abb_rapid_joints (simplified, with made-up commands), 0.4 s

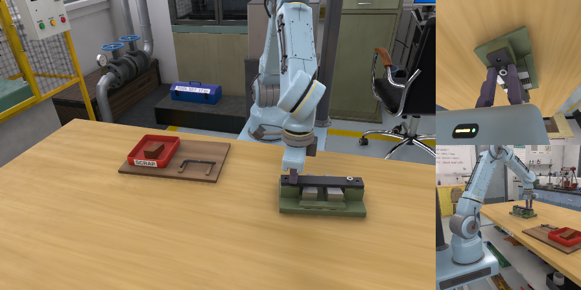R joints -23 25 -6 100 -14 65 -93, 529 160 78, 0 0 -100, -100 -3 0, 20. Torso joints 364. Camera 1150 225 549, -78 -32 -53, -34 94 -7
MoveAbsJ [-23.3,25.4,-6.1,99.8,-14.5,64.6,-93.4], v10, fine, tool0;
g_MoveTo 19.9;
Set_torso [364.5];

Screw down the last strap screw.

MoveAbsJ [-15.5,25.3,3.4,99.5,-19.6,64.8,-136.6], v100, fine, tool0;
Set_torso [363.3];
